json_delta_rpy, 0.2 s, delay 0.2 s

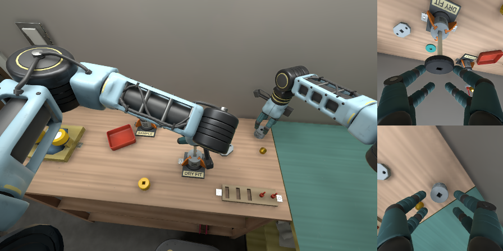R 601 -224 926, 0 0 -100, 81 -58 0, 50, tips 18 -33 131, 19 33 131, -19 33 131, -19 -33 131. L 439 41 1044, 55 22 -80, -37 93 0, 48, tips 18 31 131, 19 -34 131, -19 -18 129, -19 17 129. Base. Camera 129 11 1476, 60 10 -79, 15 -99 0

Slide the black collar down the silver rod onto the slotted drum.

{"left": {"position": {"x": 0.2, "y": -0.2, "z": -4.2}, "grip": 0.30}}
